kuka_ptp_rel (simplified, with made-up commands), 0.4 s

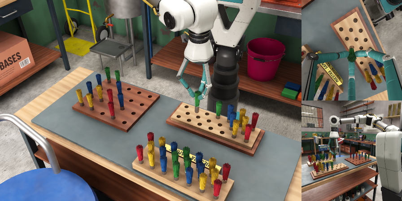R joints 125 15 -112 83 -60 81 124, 532 52 1012, -1 1 -100, -43 90 2, 14, tips 0 -13 198, 12 7 199, -11 6 199. Torso joints 279. Base. Camera 1303 336 1659, -66 -40 -63, -47 88 -6

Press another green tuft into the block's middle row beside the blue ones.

PTP_REL {A1 -2.18, A2 -6.00, A3 -0.03, A4 -2.03, A5 -0.28, A6 -2.97, A7 3.59}
GRIP(12.2)
